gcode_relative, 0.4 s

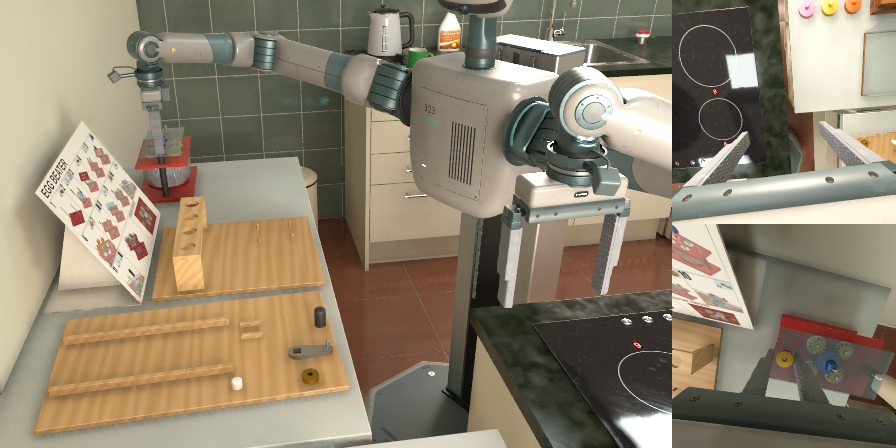R 498 -679 156, 0 -1 -100, -40 -92 1, 37. L 413 473 264, 0 0 -100, 91 -42 0, 128. Base. Camera 1086 889 743, -53 -72 -46, -80 60 -1

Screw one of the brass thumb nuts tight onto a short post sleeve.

T1 G91 G1 X-0.6 Y-0.1 Z0.0 A0.2 B0.1 C44.9 S36.7
